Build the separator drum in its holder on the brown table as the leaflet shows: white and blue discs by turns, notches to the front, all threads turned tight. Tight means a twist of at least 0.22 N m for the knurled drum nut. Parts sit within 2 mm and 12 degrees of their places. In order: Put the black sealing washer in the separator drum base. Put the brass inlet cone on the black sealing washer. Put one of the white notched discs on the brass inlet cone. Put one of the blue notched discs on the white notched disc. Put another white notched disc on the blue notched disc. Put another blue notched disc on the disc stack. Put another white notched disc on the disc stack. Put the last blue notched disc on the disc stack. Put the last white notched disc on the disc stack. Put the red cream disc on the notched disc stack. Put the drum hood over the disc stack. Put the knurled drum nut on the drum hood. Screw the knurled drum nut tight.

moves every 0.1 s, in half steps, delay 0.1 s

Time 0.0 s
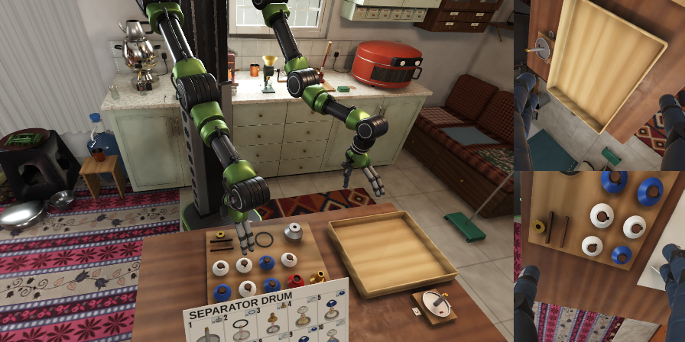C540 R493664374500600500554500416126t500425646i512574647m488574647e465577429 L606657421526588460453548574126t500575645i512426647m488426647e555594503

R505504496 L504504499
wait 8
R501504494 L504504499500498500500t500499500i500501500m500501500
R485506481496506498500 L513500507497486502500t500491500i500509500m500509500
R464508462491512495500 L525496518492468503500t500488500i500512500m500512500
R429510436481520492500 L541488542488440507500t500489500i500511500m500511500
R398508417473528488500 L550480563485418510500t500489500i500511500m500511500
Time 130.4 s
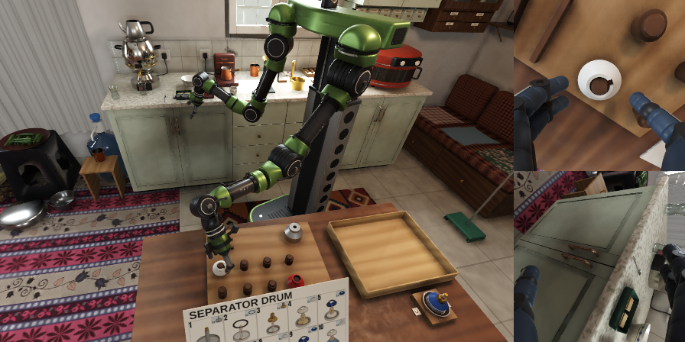C540 R400685622426562527442421520126t500425646i512574647m488574647e508668584 L480705372500600500568500426065t500542645i512460647m488460647e536643438

hold
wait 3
L504502499
hold
hold
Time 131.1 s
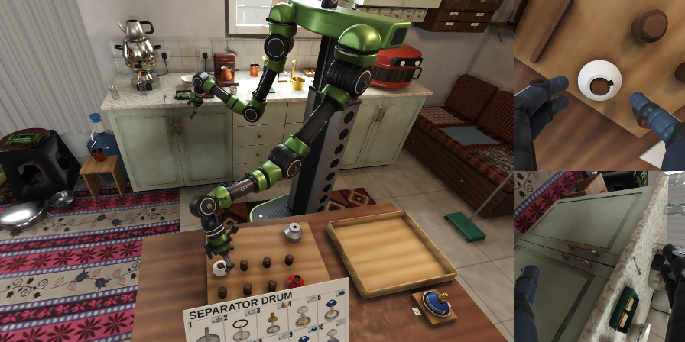C540 R400685622426562527442421520126t500425646i512574647m488574647e508668584 L480705372500600500568500426065t500542645i512460647m488460647e536644439

hold
L502518499
L503536498
L504550499
L504552499501500502500
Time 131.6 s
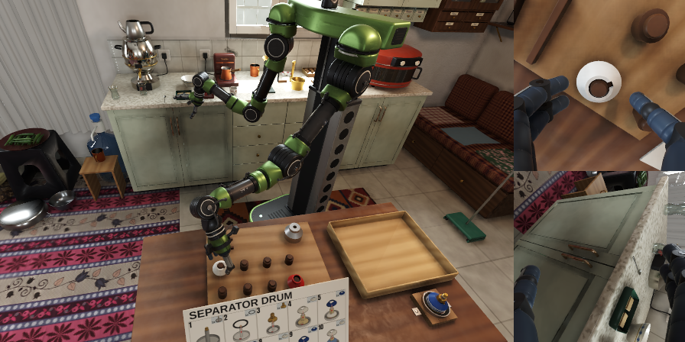C540 R400685622426562527442421520126t500425646i512574647m488574647e508668584 L480707372500600500568500426065t500542645i512460647m488460647e536643438

L503538500
hold
hold
hold
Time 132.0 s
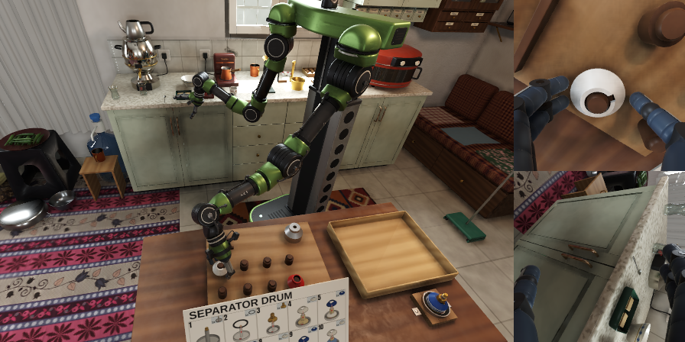C540 R400685622426562527442421520126t500425646i512574647m488574647e508668584 L480714372500600500568500426065t500542645i512460647m488460647e535642437

hold
L503502500500498500500t500491500i500508499m500508499
L503502500500496500500t500498500i500501499m500501499
Lt500494499i500504499m500504499
Lt500495500i500505500m500505500
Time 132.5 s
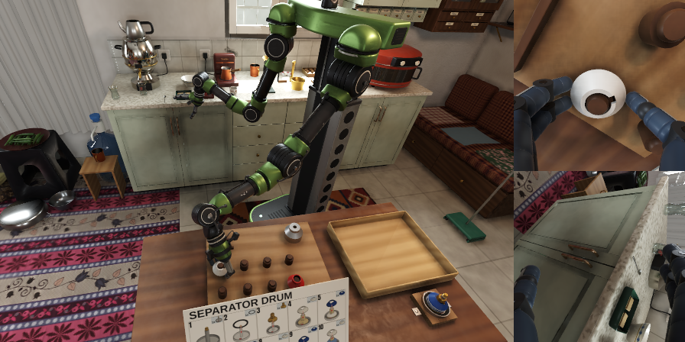C540 R400685622426562527442421520126t500425646i512574647m488574647e508668584 L480714372500600500569500427057t500537645i512463646m488463646e535642437

Li500505500m500505500
Lt500501501i500500501
Lt500498500i500501500m500501500
Lt500494499i500504500m500503500
L503488500495498504500t500490498i500507499m500506499
L503464500492498509500
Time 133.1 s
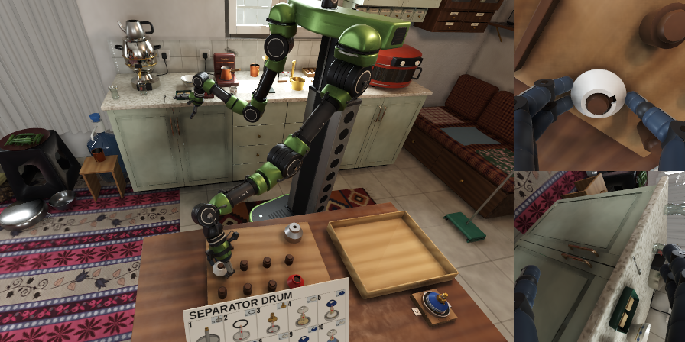C540 R400685622426562527442421520126t500425646i512574647m488574647e508668584 L480714372500600500569500428054t500535645i512465647m488465647e535642437

L508432501484490518500t500491499i500508499m500508499
L517402502477478526500
L541396500473458534500
L572410494476438540500
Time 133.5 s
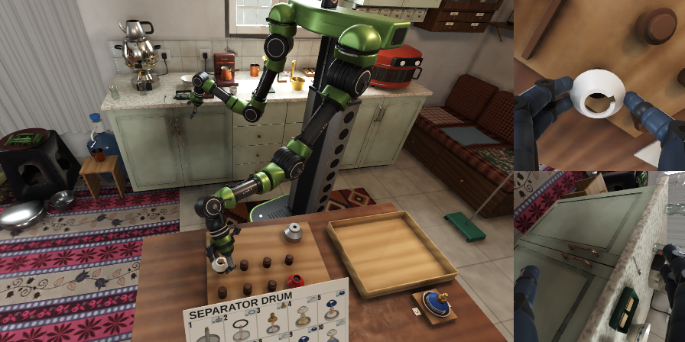C540 R400685622426562527442421520126t500425646i512574647m488574647e508668584 L481705372492599493572501431052t500534645i512465647m488465646e541649442

L601438489479422545500
L618466485483414547500
L624486483487412548500
L624498483490412549500
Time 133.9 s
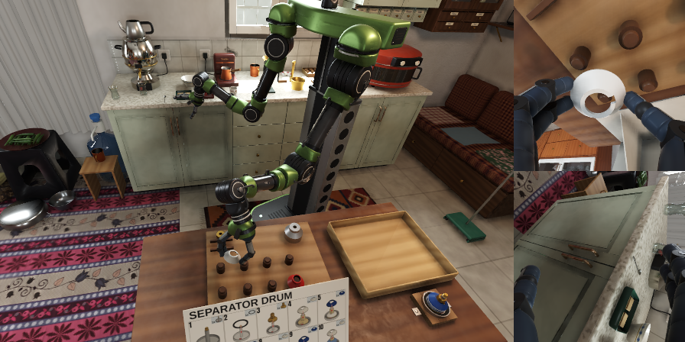C540 R400685622426562527442421520126t500425646i512574647m488574647e508668584 L494692370475593473592513463052t500534645i512465647m488466646e554659448

L623502484492414550500
L618504485493416552500
L616504485496418552500
L613504484500420551500
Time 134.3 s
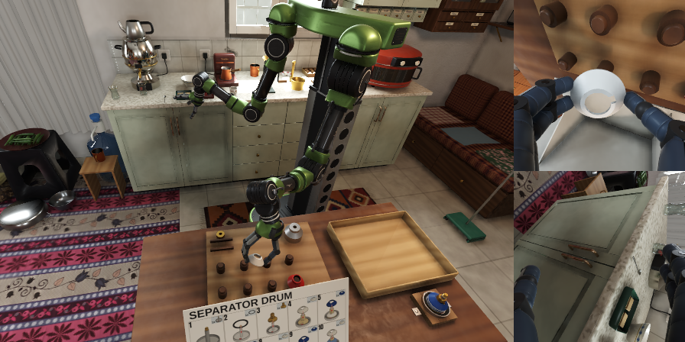C540 R400685622426562527442421520126t500425646i512574647m488574647e508668584 L513692367468582453591540508052t500534645i512465647m488466646e568666455

L610504484504422550500
L608504485507424551500
L606504485508424552500
L606502485510426551500
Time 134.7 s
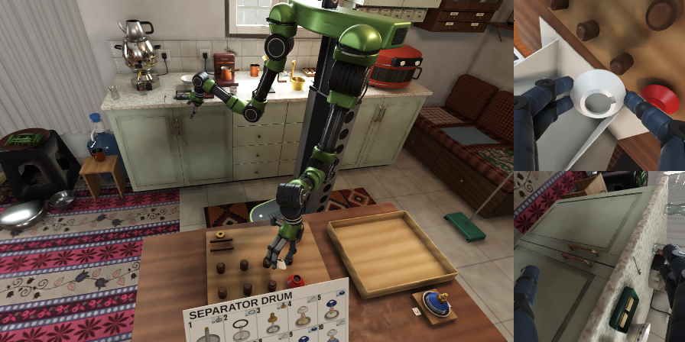C540 R400685622426562527442421520126t500425646i512574647m488574647e508668584 L534692364470573438559565548052t500534645i512465647m488466646e580670462

L603502485511426550500
L603502485517426547500
L600502484521426545500
L602502483522426547500
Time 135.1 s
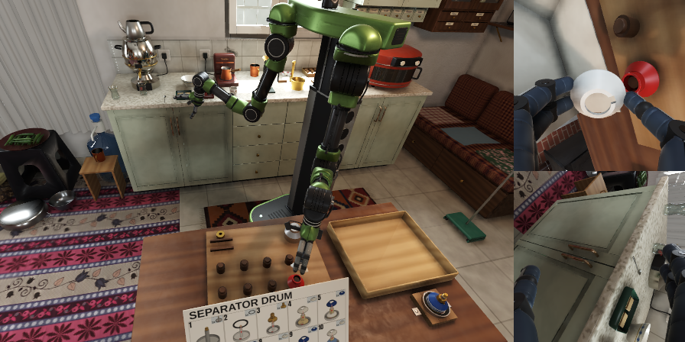C540 R400685622426562527442421520126t500425646i512574647m488574647e508668584 L551692361478570432513571569052t500534645i512465647m488466646e585670465

L600502484522426544500
L602502483522426544500
L600500484525424544500
L600500481526422543500
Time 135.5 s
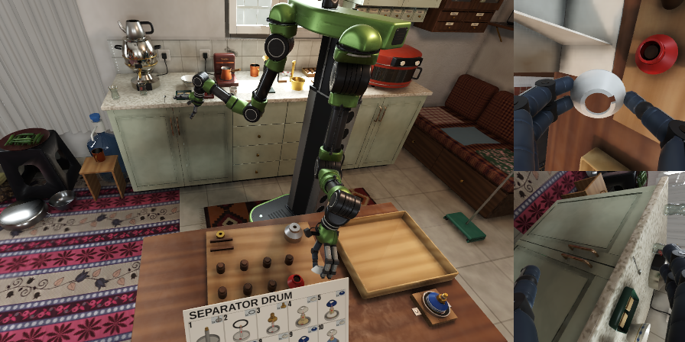C540 R400685622426562527442421520126t500425646i512574647m488574647e508668584 L565692359487573433471562573052t500534645i512465647m488466646e587670464

L600500481530420540500
L602500480533418538500
L603500482536418538500
L602500480537416537500
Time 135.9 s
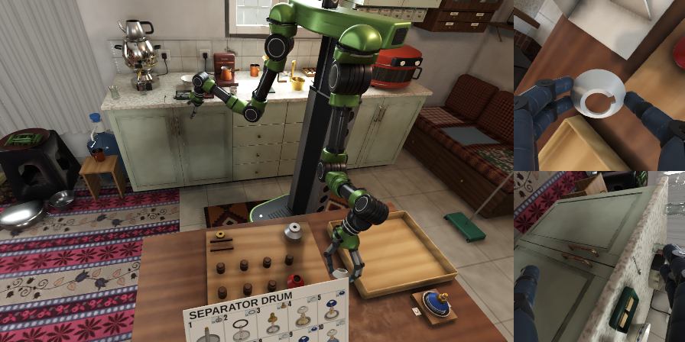C540 R400684622426562527442421520126t500425646i512574647m488574647e508668584 L582692356497582442428538558052t500534645i512465647m488466646e590669459

L605500480537414534500
L605500480538412531500
L606500479535410528500
L606500479536410525500
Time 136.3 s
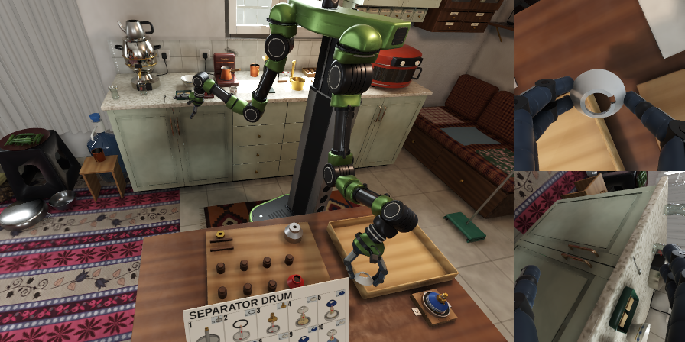C540 R400684622426562527442421520126t500425646i512574647m488574647e508668584 L601692353503593464402509515052t500534645i512465647m488466646e597666448

L609500480536408523500
L612500480536408520500
L615502480535406518500
L618502478530406515500
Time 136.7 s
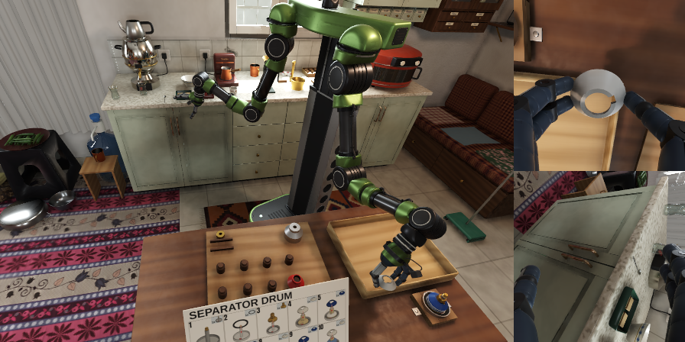C540 R400684622426562527442421520126t500425646i512574647m488574647e508668584 L617692350504599484404499471052t500534645i512465647m488466646e603662442

L623500478522404511500
L631500478511400507500
L635500480504400502500
L636502481500404500500
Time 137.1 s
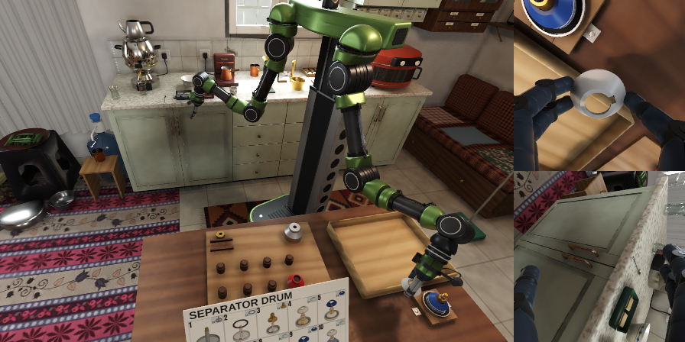C540 R400684621426562527442421520126t500425646i512574647m488574647e508668584 L637692347500600500434500425052t500534645i512465647m488466646e611657435

L624500483499424498500
L606500485498452497500
L574500490
L542502495
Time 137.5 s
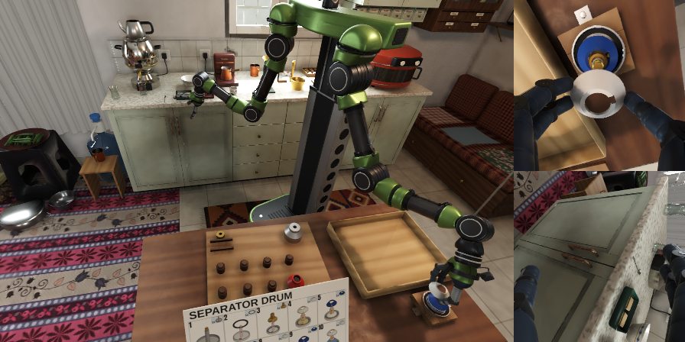C540 R401684621426562527442421520126t500425646i512574647m488574647e508668584 L659692343499600500477500403052t500534645i512465647m488466646e619653432

L517502499499498498500
hold
hold
hold
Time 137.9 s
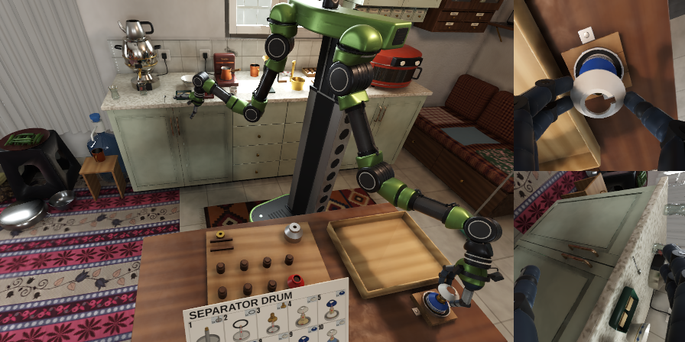C540 R400684621426562527442421520126t500425646i512574647m488574647e508668584 L663692343500600500479499402052t500534645i512465647m488466646e620652432

hold
hold
L500500503
hold
hold
L500500503
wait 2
L501526502
L500550500
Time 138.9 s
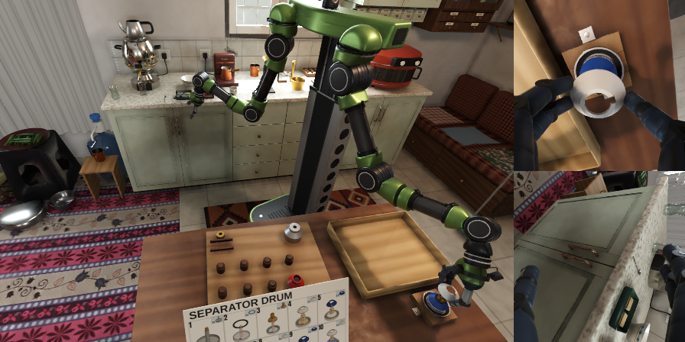C540 R400684621426562527442421520126t500425646i512574647m488574647e508668584 L663692343500600499478499402052t500534645i512465647m488466646e620652432

L498568501503500500500
L498566501
L501556502
L501544502
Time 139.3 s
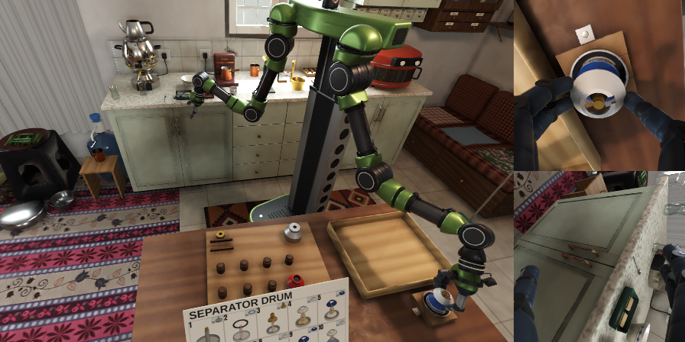C540 R400684621426562527442421520126t500425646i512574647m488574647e508668584 L662701343500600501478501402052t500534645i512465647m488466646e620652432

L501528502
hold
hold
hold
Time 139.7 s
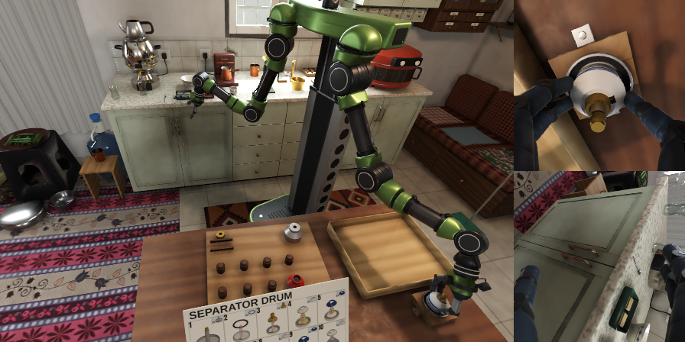C540 R400684621426562527442421520126t500425646i512574647m488574647e508668584 L662707343500600501478501402052t500534645i512465647m488466646e620653432

hold
Lt500495499i500503500m500504500
L501498502t500501500i500501500m500501500
Lt500502500i500498500m500499500
L501492502t500503500i500497500m500497500
L501472502t500503500i500496500m500496500
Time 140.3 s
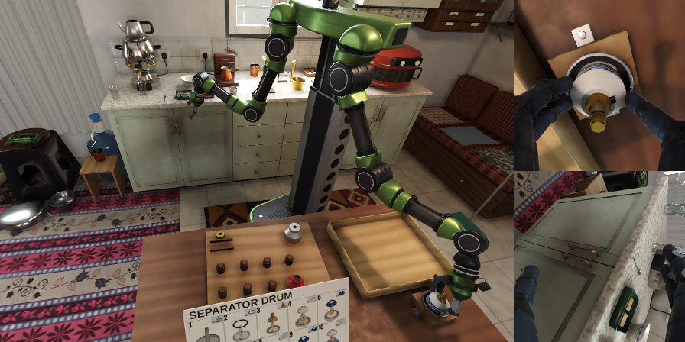C540 R400684621426562527442421520126t500425646i512574647m488574647e508668584 L662707343500600501478501402054t500536645i512465647m488465647e620653432

L497448505t500505500i500495500m500495500
L478422517498502501500i500497500
L452414536498506501500m500498500
L412434560500508500500
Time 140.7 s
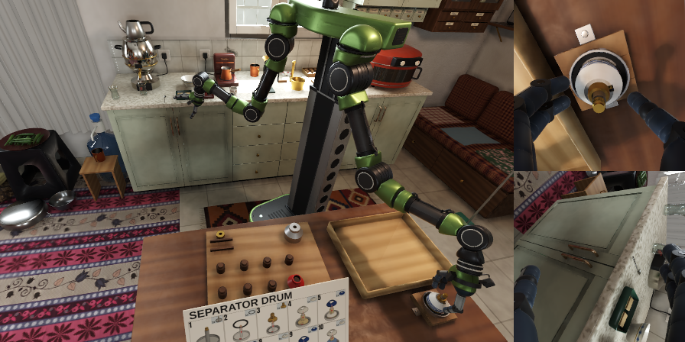C540 R401684621426562527442421520126t500425646i512574647m488574647e508668584 L662700343500600500478500402063t500540645i512460647m488460647e619653433

L382462579500510500500
L359490589500512500500
L351500589501514502500
L344506581501516502500
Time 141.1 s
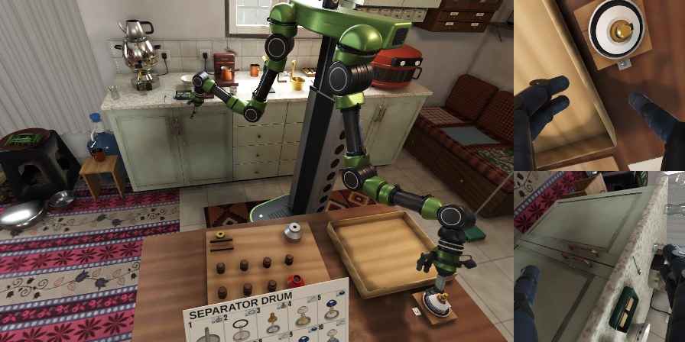C540 R400684621426562527442421520126t500425646i512574647m488574647e508668584 L645691354500600499473499404064t500541645i512460647m488460647e609662443

L341508573501516502500
L337508561501516502500
L332508549501514502500
L328508532501514502500
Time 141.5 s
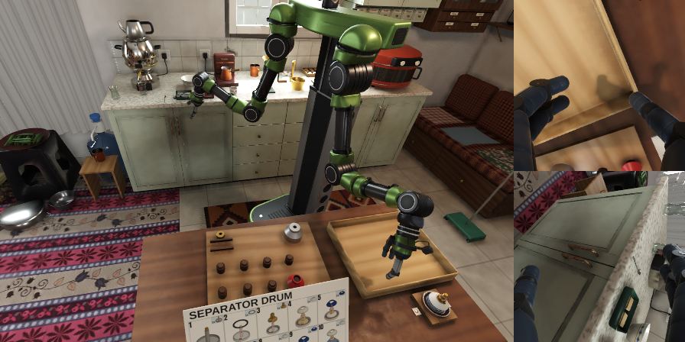C540 R400684622426562527442421520126t500425646i512574647m488574647e508668584 L619691366501600499465499406064t500541645i512460647m488460647e597669458

L327508518501514502500
L328508502501516502500
L329508491501516502500
L330508479500514503500
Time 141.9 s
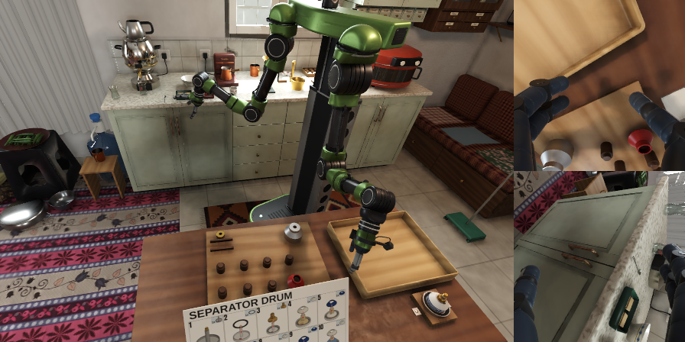C540 R400685622426562527442421520126t500425646i512574647m488574647e508668584 L590692370501600500457500409064t500541645i512460647m488460647e590670465

L333510470500514503500
L339518465500512503500
L353528464498510501500
L388540472498508501500
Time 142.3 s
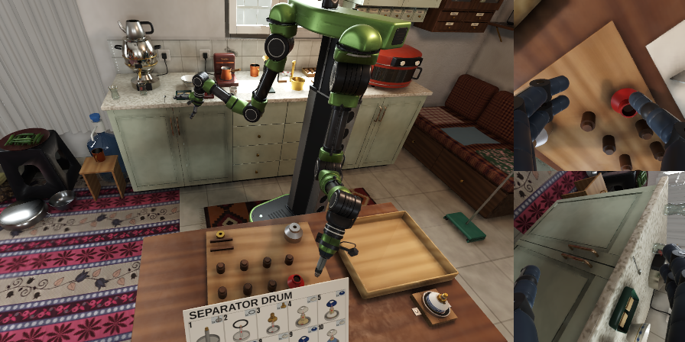C540 R400685622426562527442421520126t500425646i512574647m488574647e508668584 L562694365500600500450500413064t500541645i512460647m488460647e585669460

L425546480
L464536490
hold
L499508498
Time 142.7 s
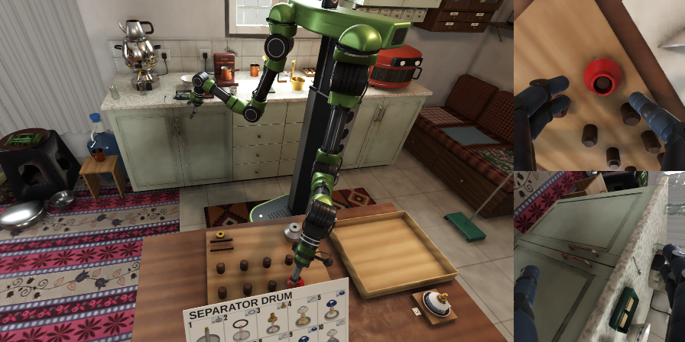C540 R400685622426562527442421520126t500425646i512574647m488574647e508668584 L546701361500600500447500415064t500541645i512460647m488460647e581668455

hold
hold
hold
hold
hold
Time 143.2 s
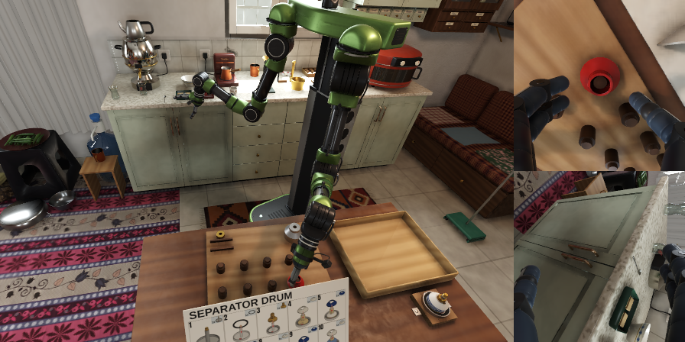C540 R400685622426562527442421520126t500425646i512574647m488574647e508668584 L546701361500600500447500415064t500541645i512460647m488460647e581668455

L504500499
hold
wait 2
L500518500t500496500i500504500m500504500
L500534497t500493500i500506500m500506500
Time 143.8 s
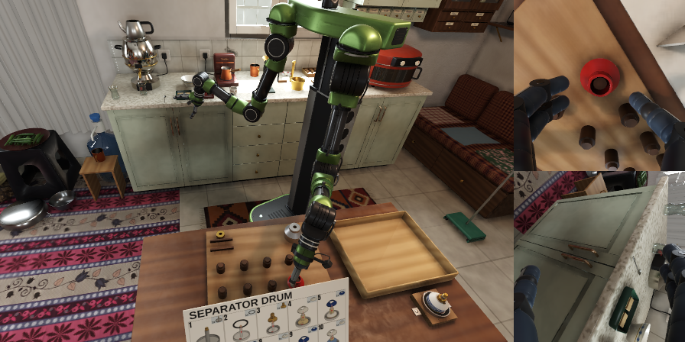C540 R400684622426562527442421520126t500425646i512574647m488574647e508668584 L547701361500600500447500415064t500541645i512460647m488460647e581668455

L500546497t500492499i500506499m500506499
L500546497t500497500i500503500m500503500
L502534499t500495500i500505500m500505500
Li500505500
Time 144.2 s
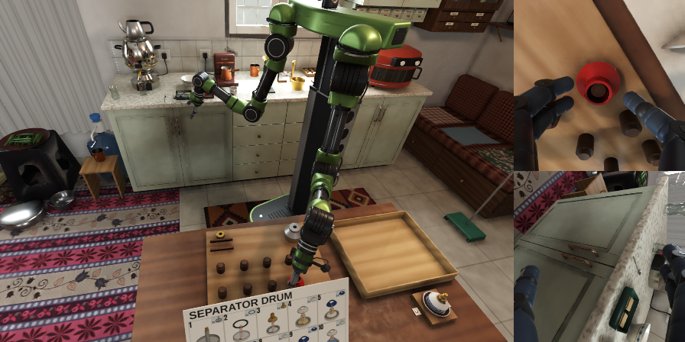C540 R400685622426562527442421520126t500425646i512574647m488574647e508668584 L546708360500600500447500415052t500535645i512465647m488465646e581668456

Lt500499500i500501500m500501500
L501502502t500489497i500509498m500509498
Lt500499500i500502500m500502500
Lt500493499i500506499m500506499
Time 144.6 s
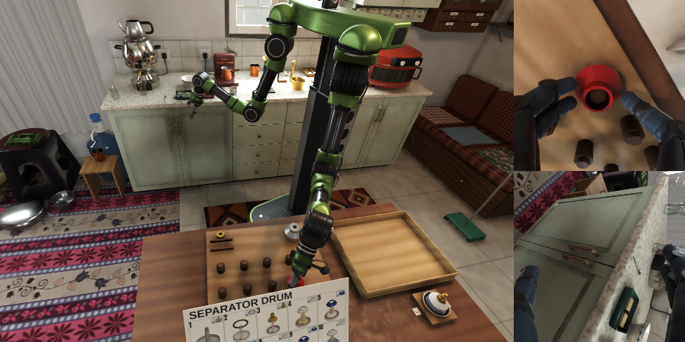C540 R400684622426562527442421520126t500425646i512574647m488574647e508668584 L546709360500600500447500415045t500531645i512469646m488469646e581668456

Lt500504502i500498501m500498501
Lt500498501i500503500m500503500
L501502502500498500500t500491501i500511501m500510501
L501502502500496500500t500489500
Lt500498500i500501500m500501500
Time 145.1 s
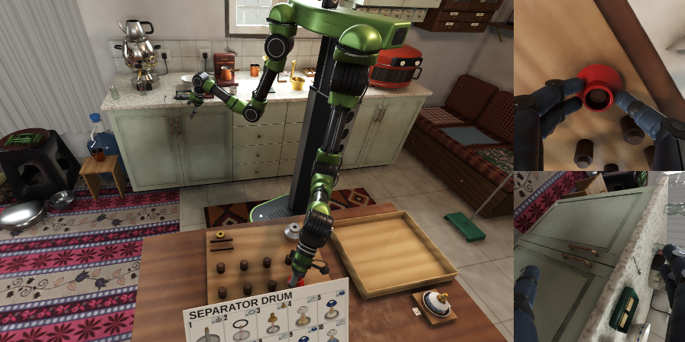C540 R400685622426562527442421520126t500425646i512574647m488574647e508668584 L546709360500600500448500415029t500523646i512477647m488477647e581668456

Lt500496498i500503498m500502499
Lt500493497i500505497m500504498
Lt500496499i500504499m500503499
Lt500496499i500504499m500503499
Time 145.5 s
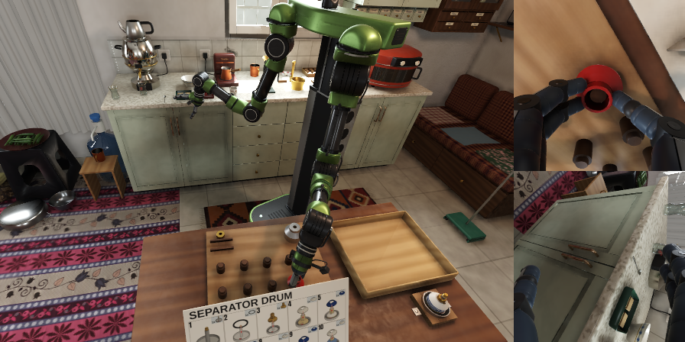C540 R400685622426562527442421520126t500425646i512574647m488574647e508668584 L546709360500600500449500414025t500520645i512479646m488478646e581668456

L501498502m500504499
L501478502t500495499i500505499
L503450500
L514414502
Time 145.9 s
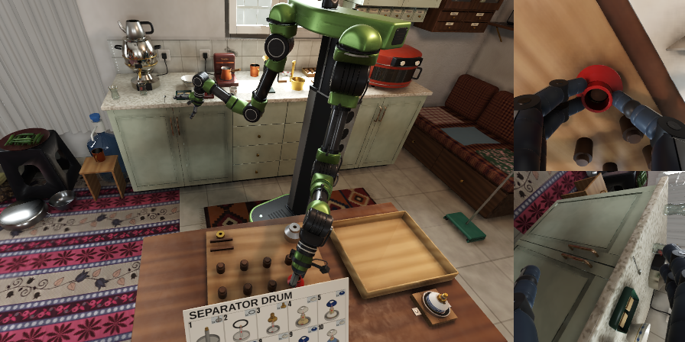C540 R400685622426562527442421520126t500425646i512574647m488574647e508668584 L546706360500600500449500414025t500520645i512479646m488479646e581668456

L532390502
L575396504
L617420506t500495498i500505498m500505498
L651456507t500494498i500506498m500506498
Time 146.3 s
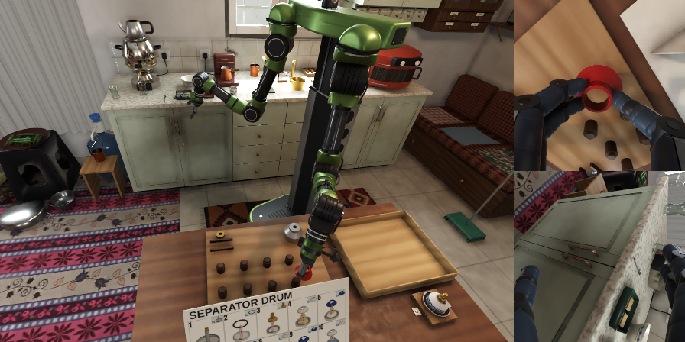C540 R400685622426562527442421520126t500425646i512574647m488574647e508668584 L553691360500600499449499414025t500520645i512479647m488479646e582668454

L667482507t500493498i500507498
L670496505
L671502499t500494498i500506499
L670502492t500495499i500505499m500505499
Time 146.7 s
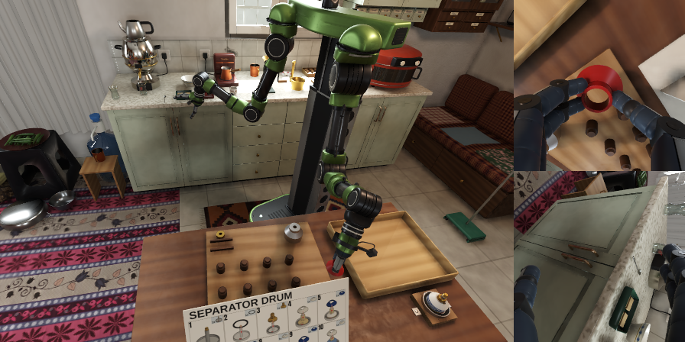C540 R400684622426562527442421520126t500425646i512574647m488574647e508668584 L580687362499600499449499414024t500520645i512479646m488479646e588668455

L671502486502500499500t500494498i500506498
L670502479t500495499i500505499
L671502474t500496499i500504499m500504499
L667504466
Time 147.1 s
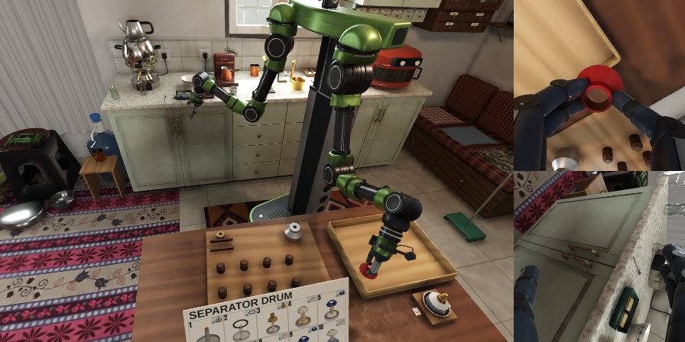C540 R400684622426562527442421520126t500425646i512574647m488574647e508668584 L611687359499600500449500414024t500521645i512479647m488479646e598666450

L667502459
L665502453t500494498i500505498
L662502450m500505499
L655502448t500493497i500506498m500506498
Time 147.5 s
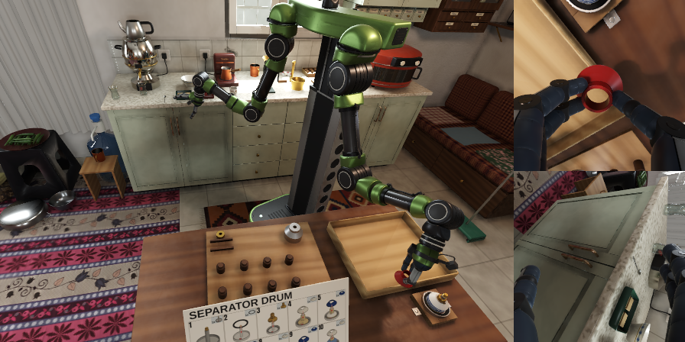C540 R400684622426562527442421520126t500425646i512574647m488574647e508668584 L635687353499600500449500414024t500520645i512479647m488479646e607662442

L644500449t500493498
L619500456
L589500467
L552500482
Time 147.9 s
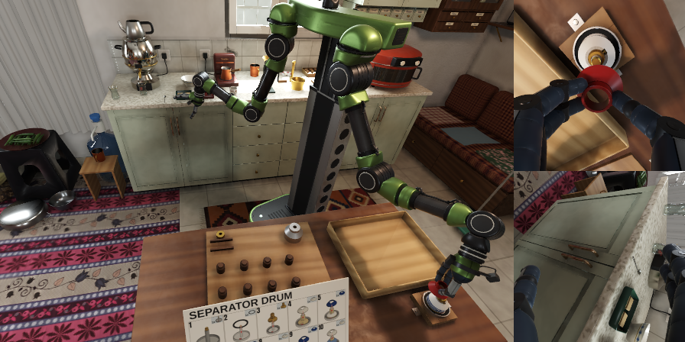C540 R401684621426562527442421520126t500425646i512574647m488574647e508668584 L658688344499600501449500414024t500520645i512479646m488479646e620652431

L525500493
Lt500496499i500504499m500504499
L501500502
hold
hold
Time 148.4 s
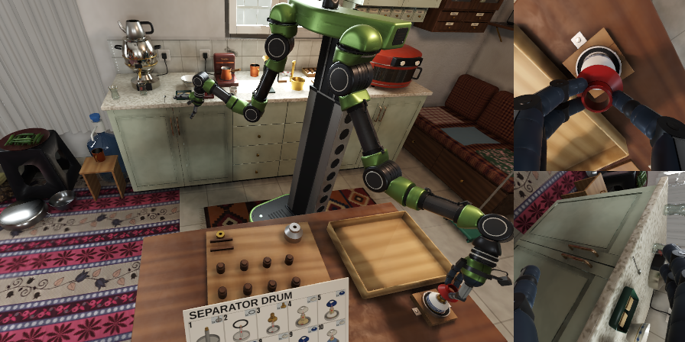C540 R400684621426562527442421520126t500425646i512574647m488574647e508668584 L662688343500600500449500414024t500520645i512479646m488479646e624648428

hold
hold
L500500503
hold
hold
L500500503
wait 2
L500520500502500499500
L500538500505500496500
L500558500506500495500
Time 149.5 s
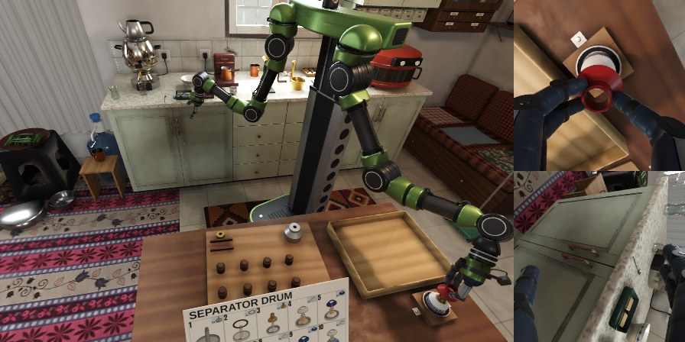C540 R400684621426562527442421520126t500425646i512574647m488574647e508668584 L662689343500600501449501414024t500520645i512479646m488479646e624648428

L501562502506500495500
L500558503
L501546502
L500528503
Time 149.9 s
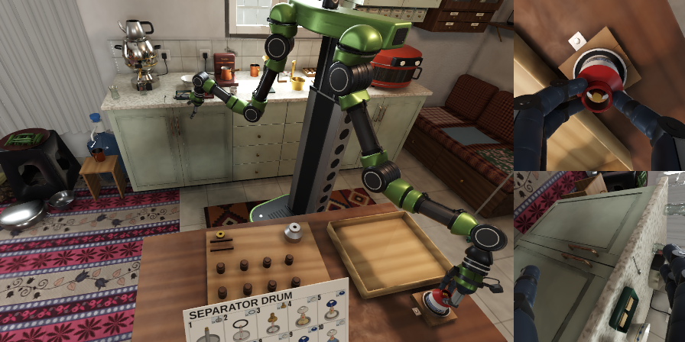C540 R400684621426562527442421520126t500425646i512574647m488574647e508668584 L662697343503600504449505414024t500520645i512479646m488479646e623648428

hold
hold
hold
L501500502t500497499i500503499m500503499
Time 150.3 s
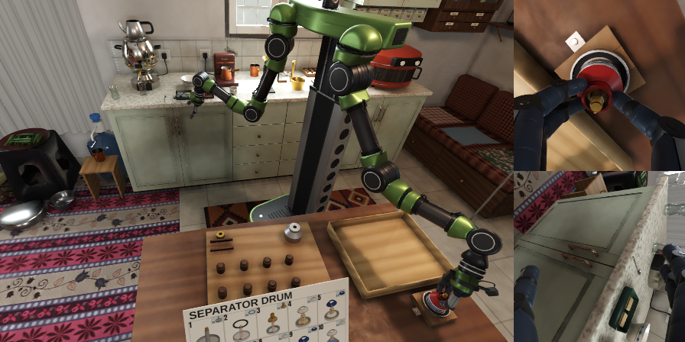C540 R400684621426562527442421520126t500425646i512574647m488574647e508668584 L662701343503600504449505414024t500520645i512479646m488479646e623648428

L501498502t500499500i500501500m500501500
Lt500501500i500499500m500499500
L501492502t500502500i500498500m500498500
L500474503t500503500i500496500m500496500
L493454508t500504500i500495500m500495500
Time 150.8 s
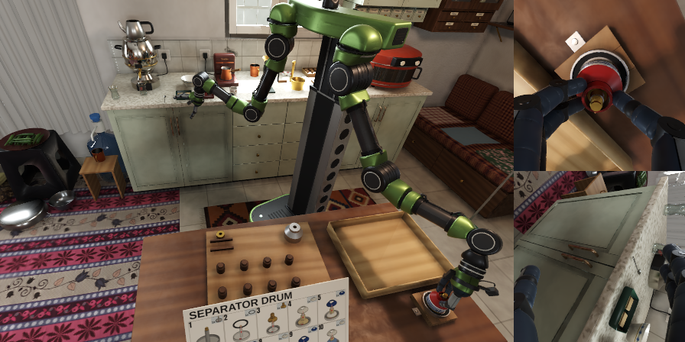C540 R400684621426562527442421520126t500425646i512574647m488574647e508668584 L662701343503600504449505414027t500522645i512478647m488478646e623648428

L464444526500502500500t500512500i500489500m500489500
L431450548500504500500
L396468568498506501500
L376484581498508501500
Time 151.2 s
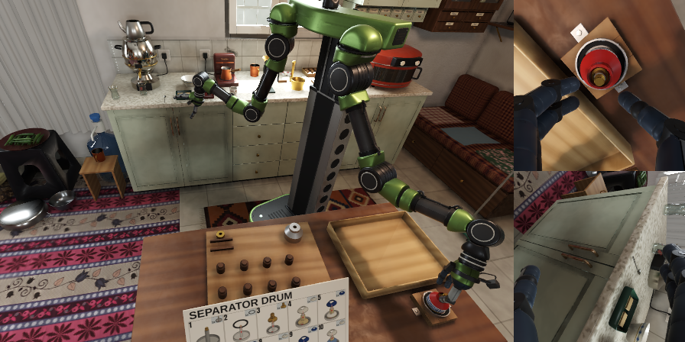C540 R401684621426562527442421520126t500425646i512574647m488574647e508668584 L658693346503600504448505415045t500531645i512469647m488469647e620652431

L366496589500510503500
L363500591500510503500t500501500
L363502591500510503500
L362504590500510503500
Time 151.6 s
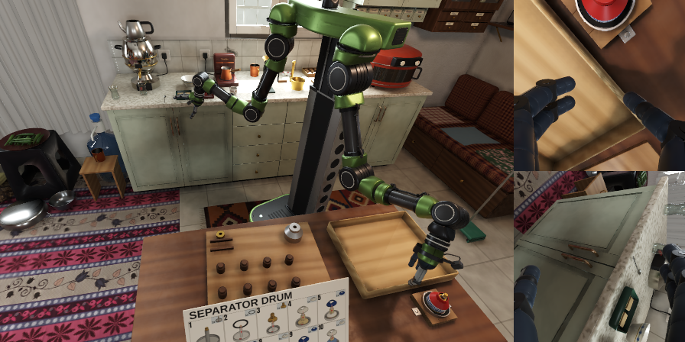C540 R400684621426562527442421520126t500425646i512574647m488574647e508668584 L637690359503600502444504417051t500535645i512466647m488466646e607663444

L362504590501510504500
L362506590501510504500
L365504590500512503500
L365504590500512503500
